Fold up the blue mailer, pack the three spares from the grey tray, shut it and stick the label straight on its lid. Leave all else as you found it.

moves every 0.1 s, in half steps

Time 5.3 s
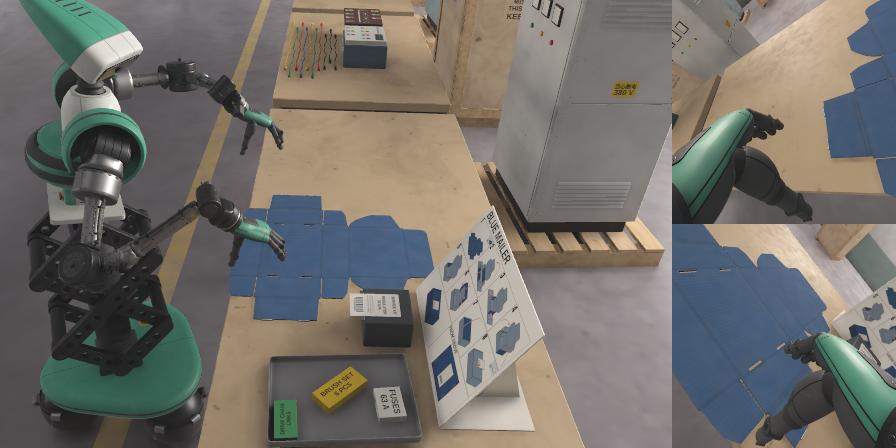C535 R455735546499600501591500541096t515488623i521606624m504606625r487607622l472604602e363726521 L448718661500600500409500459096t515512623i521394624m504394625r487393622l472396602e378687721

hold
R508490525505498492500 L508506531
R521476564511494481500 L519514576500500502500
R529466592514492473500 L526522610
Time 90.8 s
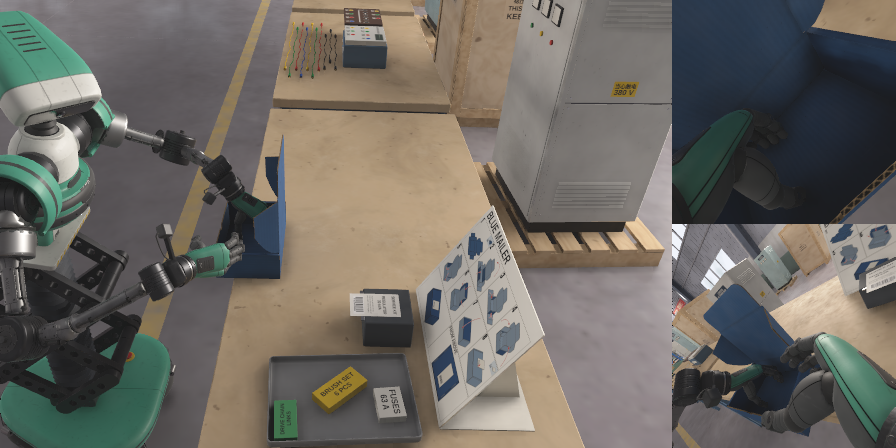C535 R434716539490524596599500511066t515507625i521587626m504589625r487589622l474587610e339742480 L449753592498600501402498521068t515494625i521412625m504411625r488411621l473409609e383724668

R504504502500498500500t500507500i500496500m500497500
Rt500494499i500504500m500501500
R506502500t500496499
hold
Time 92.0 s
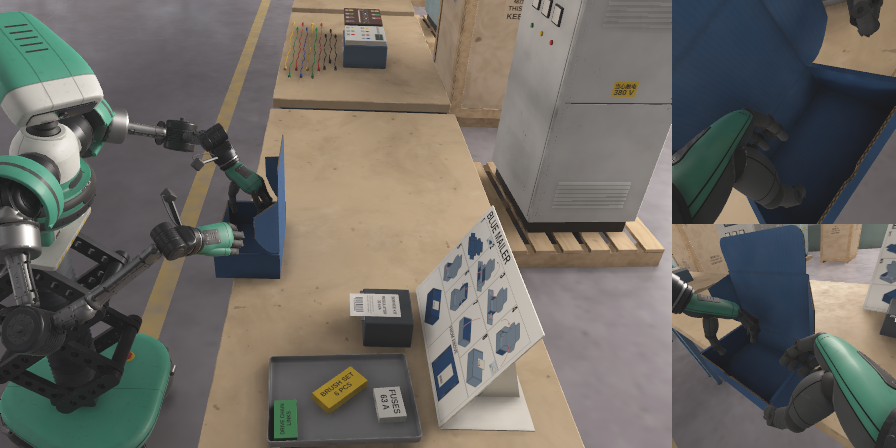C535 R432723549482573565593492535056t515512624i521583626m504583625r487582622l473585609e352730475 L443732597500600500409500542066t515491625i521417625m504404625r488415621l473415610e383717675

R494518550447482480500t500504500i500495500m500495500r500496500l500495500 L426494547500526500500t500491500i500505500m500512500r500505500l499505500
R494520554447482478500 L439524540500520502500t500497500i500505500m500512500r500505500l499504500
R492522558447482478500t500505500m500499500r500496500l500495500 L458548527498514502500t500498500i500505500m500512500r500503500l500503500
R492524560447484478500t501515498i500493499m500496499 L479566513t500499500i500502500m501500500r500502500l500501500
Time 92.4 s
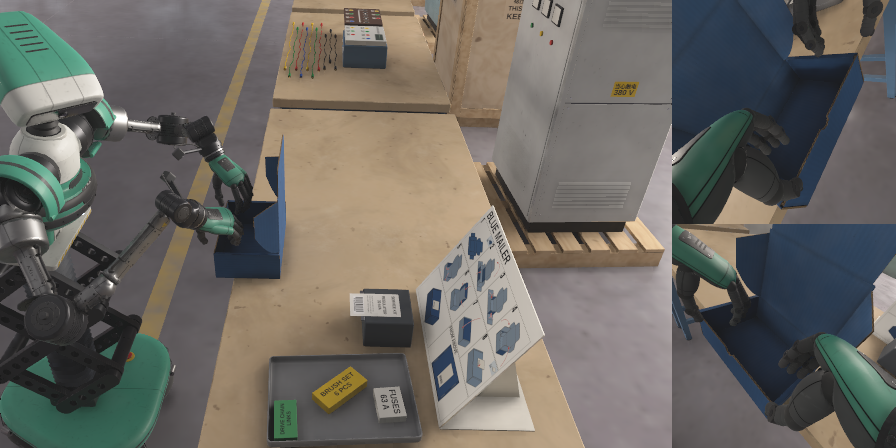C535 R431728559488595530586495550047t515516624i521579626m504578625r487578622l473580609e364725479 L431735604500600500417500555048t515484625i521423625m504418625r488423622l472421609e373719687

R492526558451486478500t500503500i500497500m500497500 L494570504t501486498i500507499m500501499r500502500l500501500
R493538544463488483500t500504500i500495500 L500548500t500498500i500501500m500504500
R496554526477492490500t499494501i500501500 Lt500493499i500504500m500505500
R497568510 Lt499505501i500498501m500505501
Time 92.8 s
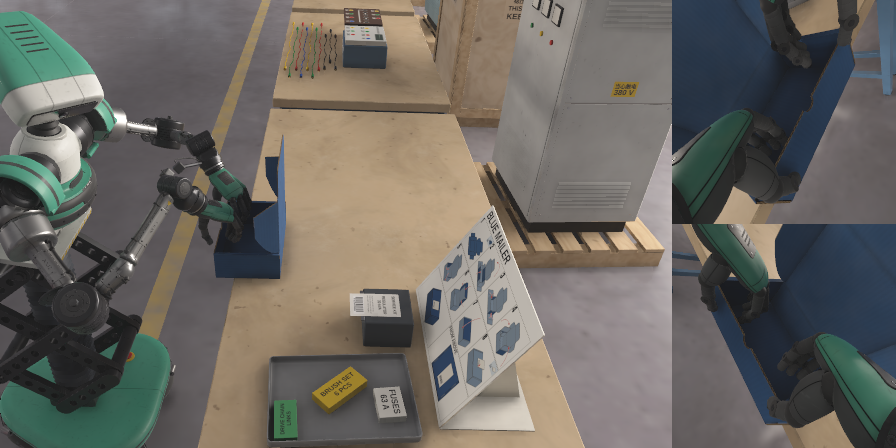C535 R430734567498600502581500558037t515522624i521574626m505575625r487576622l473578609e372725486 L430745605500600500417500556038t516477624i521427625m504421625r488424622l472422609e369723689

R502570502 L502500498
R524544502502500498500 L524500502500500498500m500502500
R548516507502500496500 L550498508498500496500
R573500515505500492500 L573498517496500494500t500501500e513490493
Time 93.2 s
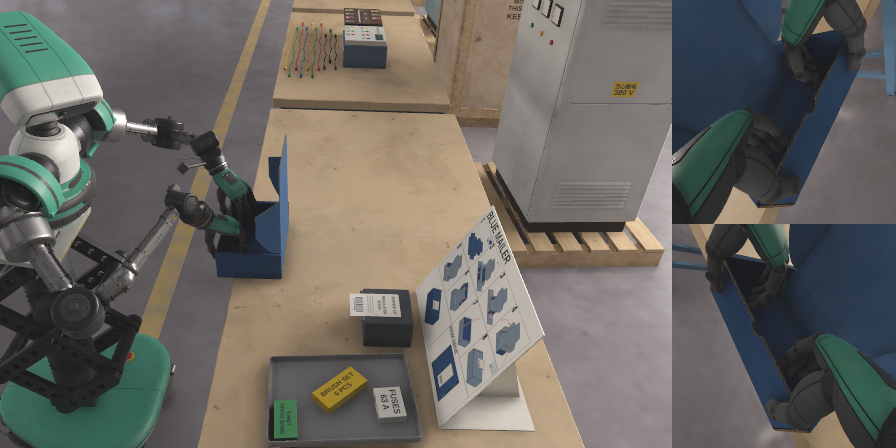C535 R435746568500600501581499559042t515518624i521575625m505575625r487576622l473578609e370728487 L435745605501600499417501556041t515481625i521426626m504425626r488424622l472422609e371722687

R587498522507502490500 L586498526493500491500
R590496525507502490500 L592498529493500489500
R590496525509502489500 L592498529493500489500
R592496525509500487500 L592498529493502489500
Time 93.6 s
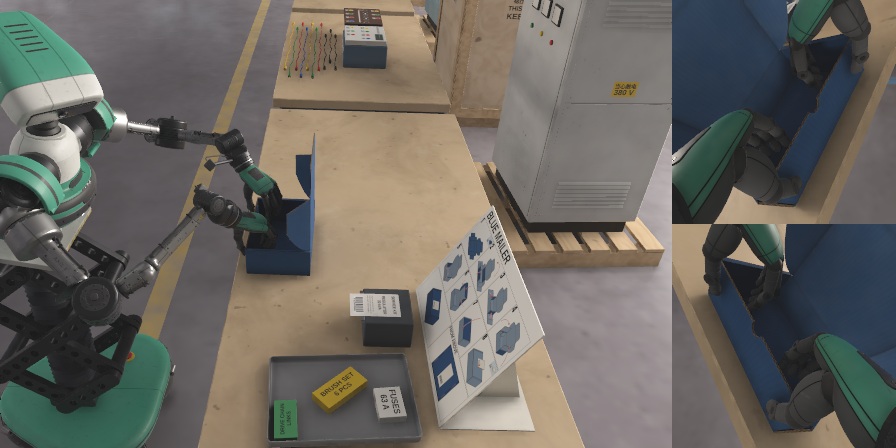C535 R454745574507600505581491558042t515518624i521575625m505575625r487576622l473578609e378728496 L454744611507600495418509556042t515482625i521425626m504425625r488424622l472422609e374721685

R592496525509500489500 L592498529493502487500
R592496527509502489500 L592496529491500487500
R592496525509502487500 L592496529491500487500
R589496523507502488500 L588498527493500487500
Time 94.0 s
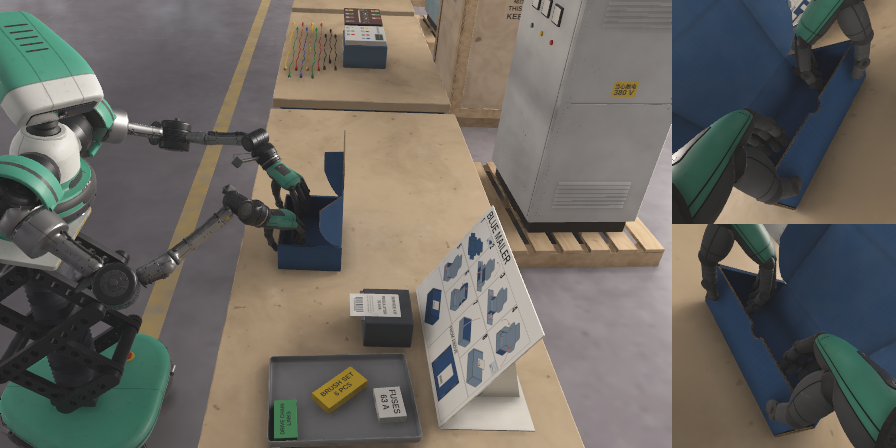C535 R474745579515598511580482557042t515518624i521575625m505575625r487576622l473578609e385726508 L474744617515598489419519556042t515482625i521425626m504425625r488424622l472422609e379720679

R585496520507502488500 L585498522495500490500
R571498515 L571498513496500494500
R554498506 L554498506498500496500
R528498502 L528498500
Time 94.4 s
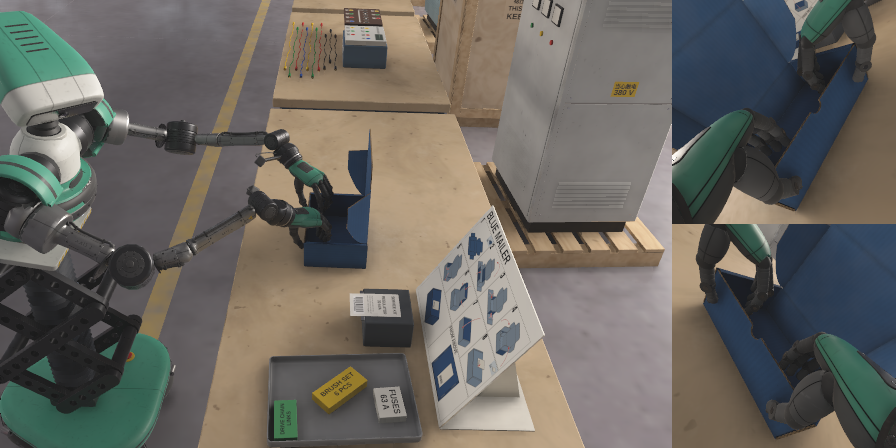C535 R489745583519597514580477556042t515518624i521575625m505575625r487576622l473578609e390720518 L490743621519597486420524556042t515482625i521425626m504425625r488424622l472422609e385717671

R508498499
hold
hold
R500500500
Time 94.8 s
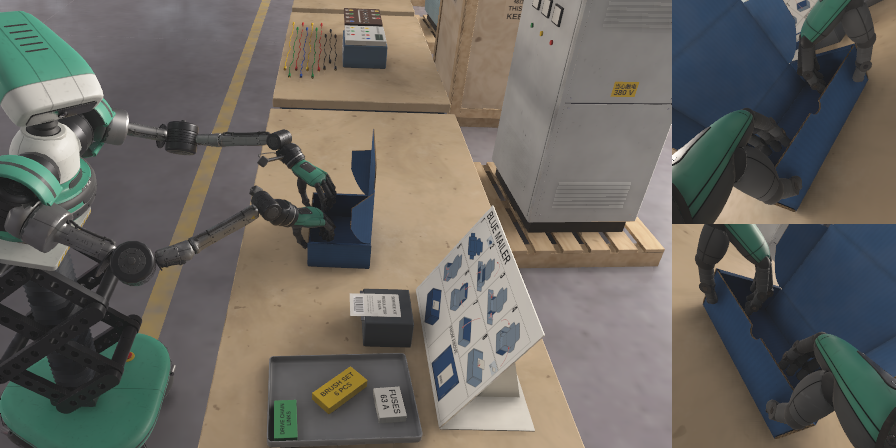C535 R490744582520597514580476556042t515518624i521575625m505575625r487576622l473578609e391720519 L491743620520597486420524555042t515482625i521425626m504425625r488424622l472422609e386717670

hold
L498500502
L496498502
L496498500
hold
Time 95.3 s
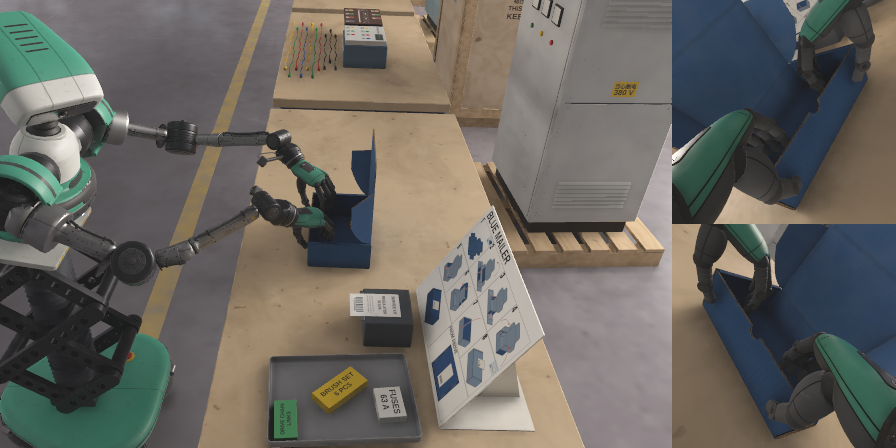C535 R490744582520597514580476556042t515518624i521575625m505575625r487576622l473578609e391720519 L490743621520597486420524555042t515482625i521425626m504425625r488424622l472422609e385717670

L498498500
hold
R498494500 L498494500
R492468497502502498500 L494468496500502498500
R488436495 L490438493498502498500
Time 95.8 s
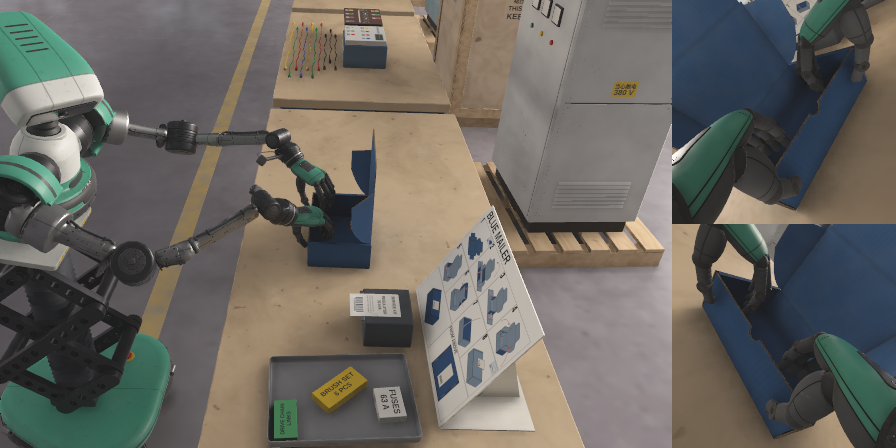C535 R490742582520597514580475555042t515518624i521575625m505575625r487576622l473578609e391720518 L490741620520597486421525556042t515482625i521425626m504425625r488424622l472422609e385717671

R488418495500502498500 L492418495498502498500e507466511
R491420489t500499500i500501500m499502500r500501500l500501500 L490414503
R492452447496506502500e501478464 L466414530498494496500
R489488401490512503500t500497500i500502500m500503500r500502500l500503500 L440416554497486492500
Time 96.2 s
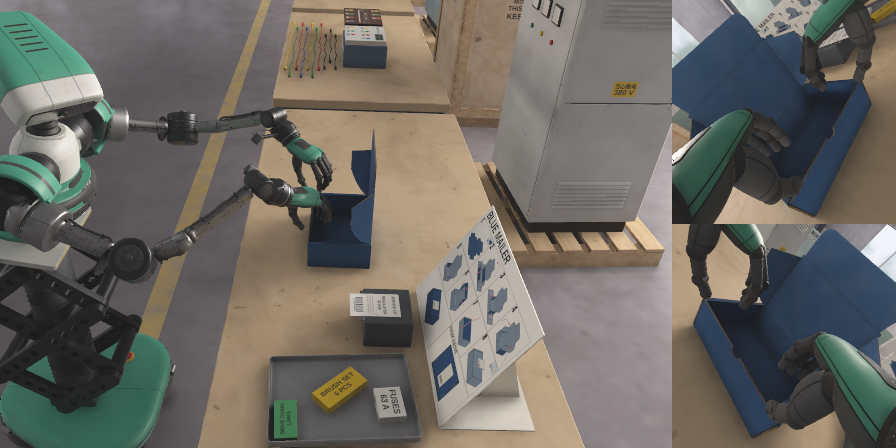C535 R488727577521597513581475553043t515518624i521576625m504576625r487577622l473579609e392715514 L486723622523596485421527555042t515482625i521425626m504425625r488424622l472422609e385711676

R485506375486514503500i500502500r500502500 L425416567495482488500
R483506372486514503500t500497500i500502500m500502500r500502500 L421414568495482488500
R485508373486514503500i500502500m500502500r500502500l500502500 L423414569495484490500
R487508373488514503500t500498500i500503500m500502500r500503500 L423416569493484489500
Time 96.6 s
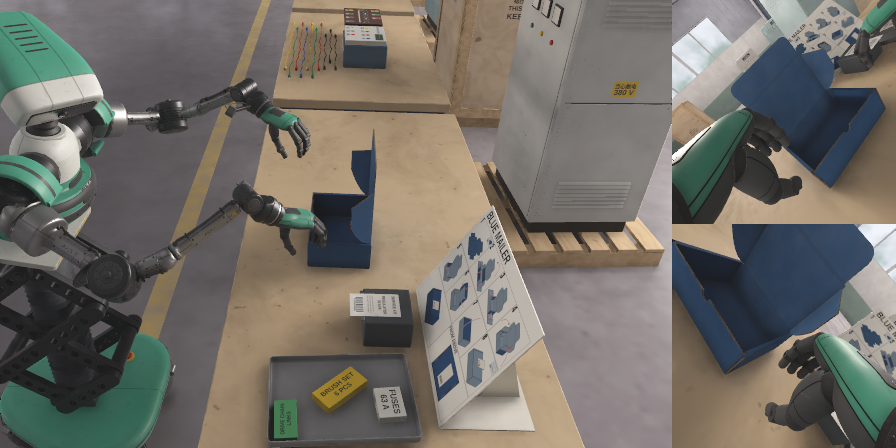C535 R485729550520598501587482546049t515515624i521578625m504579625r487579622l473581609e386716499 L471705636534593485418537543042t515482625i521425626m504425625r488424622l472422609e372709693

R487508373488514503500t500498500m500502500l500502500 L423418569493482489500
R487506373486514503500t500498500i500502500m500502500r500502500l500502500 L423416569495482490500
R485506373486514503500t500497500i500502500m500502500r500502500l500503500e468486448 L423414569495484490500
R485508373486514503500i500502500m500502500r500502500e468484449 L425414569495484488500
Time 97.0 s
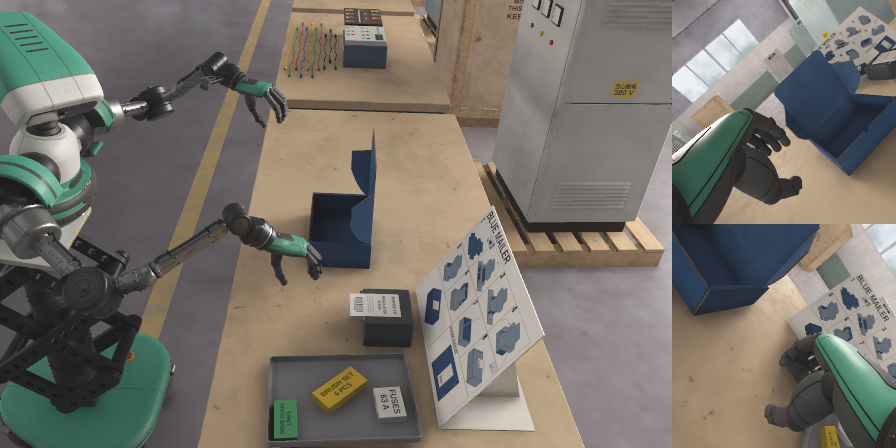C535 R482731522518598490591487539053t515513624i521581625m504581625r487582622l473584609e378715487 L455687650544589486417546531042t515482625i521425626m504425625r488424622l472422609e357703705

R487508373486514503500t500497500i500503500m500503500r500503500l500502500 L425416569495482488500e413448544
R487508373486514503500 L423416569495482490500
R487506373486514503500t500497500i500503500m500503500r500503500l500502500 L423414569495484490500
R487508373488514503500 L429422563495484490500
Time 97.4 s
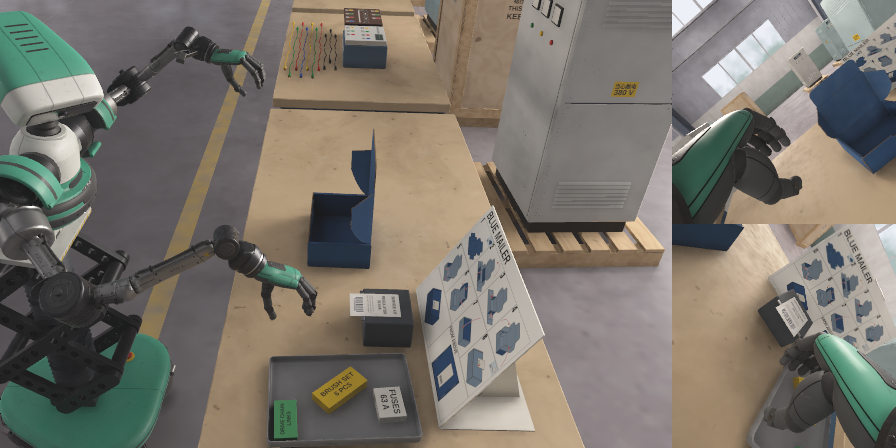C535 R479732494514597478595493530059t514510624i521584625m504584625r487584622l473587609e371712478 L439669665553584489418554518042t515482625i521425626m504425625r488424622l472422609e336691713

R487508375488514503500t501497500i500503500m500503500r500503500l500502500 L455450539496490494500
R487508373486514503500l500502500 L483480513
R491510373486514503500t500497500i500503500m500503500r500503500l500503499 L502498500500500500500
R491508373486514503500
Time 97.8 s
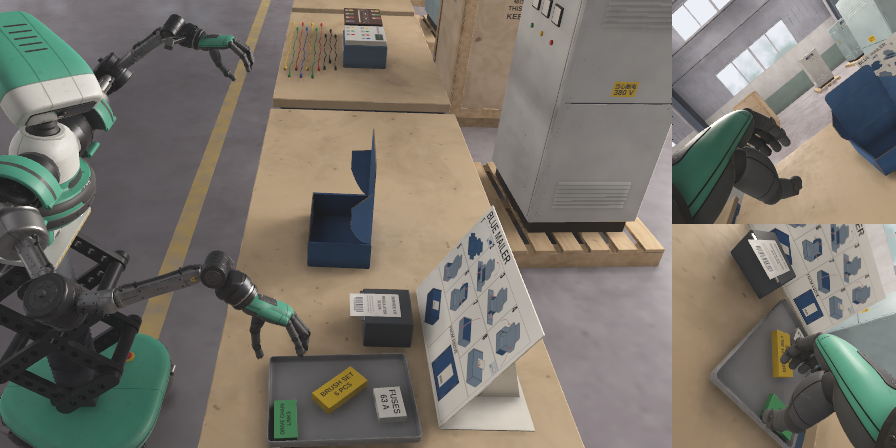C535 R476734467509594468598497520065t515507624i521587625m504587625r487587622l473589609e367709474 L433662669556582490419557514042t515482625i521425626m504425625r488424622l472422609e326683714

R489506373486514503500t500497500i500503500m500503500r500503500l499503499
R487506381486514503500l499503499
R491504425
R498502474496502500500
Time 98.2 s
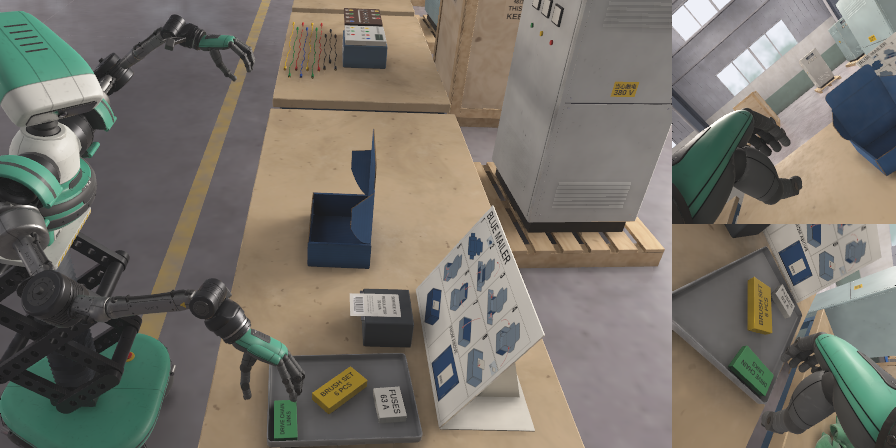C535 R474736443504592460599501512070t515504624i521590625m504590625r487590622l473590609e368707474 L433662669556582490419557514042t515482625i521425626m504425625r488424622l472422609e326684714

hold
R500498504
hold
L498500500
